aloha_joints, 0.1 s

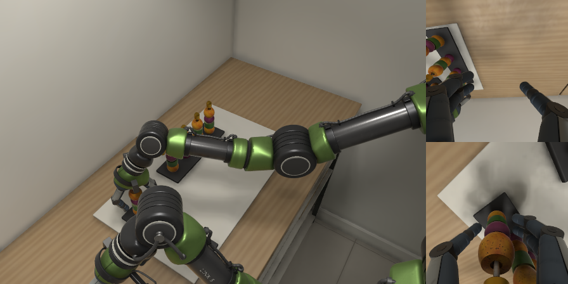R joints -22 52 49 19 -65 150, 741 86 70, 1 1 -100, -65 -76 -1, 52, tips 0 -35 146, 12 34 147, -12 34 147. L joints 8 28 119 -28 -108 -129, 604 319 215, 32 -12 -94, 35 94 1, 79, tips 0 49 145, 12 -48 146, -12 -47 146. Torso joints 588. Base. Camera 300 519 900, 30 -63 -71, -90 -43 0
[0.133, 0.494, 2.079, -0.489, -1.887, -2.254, 0.63, 0.000, 0.049, 0.145, 0.012, -0.048, 0.146, -0.012, -0.047, 0.146, -0.389, 0.902, 0.857, 0.338, -1.131, 2.618, 0.42, 0.000, -0.035, 0.146, 0.012, 0.034, 0.147, -0.012, 0.034, 0.147, 0.588, 0.000, 0.000, 0.000]

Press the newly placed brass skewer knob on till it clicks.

[0.133, 0.498, 2.069, -0.489, -1.884, -2.252, 0.63, 0.000, 0.049, 0.145, 0.012, -0.048, 0.146, -0.012, -0.048, 0.146, -0.387, 0.899, 0.808, 0.345, -1.092, 2.600, 0.42, 0.000, -0.035, 0.146, 0.012, 0.034, 0.147, -0.012, 0.034, 0.147, 0.587, 0.000, 0.000, 0.000]
